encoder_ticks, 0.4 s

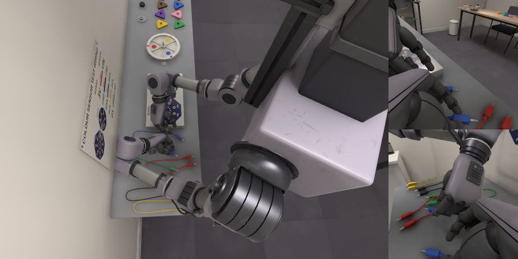R joints 17 -5 57 -149 100 116, 353 -22 856, -62 -3 -78, 16 98 -16, 10, tips 15 29 125, 22 64 126, 5 44 75, -11 40 66, -27 38 59. L joints 8 0 69 -144 103 114, 304 71 845, -61 2 -79, -16 98 15, 0, tips 14 -36 124, 21 -57 126, 5 -44 64, -12 -41 57, -27 -39 52. Torso joints 585. Base. Camera 124 303 1812, 13 -36 -92, -88 -47 6
2247,1987,2701,355,3185,3367,10,15,29,125,22,64,126,5,44,75,-11,40,66,-27,38,59,2138,2047,2831,405,3216,3349,0,14,-36,124,21,-57,126,5,-44,64,-12,-41,57,-27,-39,52,585,0,0,2048

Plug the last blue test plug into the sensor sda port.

2242,1980,2696,349,3172,3364,10,15,29,125,22,65,126,5,44,75,-11,40,67,-27,38,60,2138,2047,2830,404,3216,3349,0,17,-44,122,20,-49,123,5,-45,64,-12,-43,57,-27,-40,52,585,0,0,2048
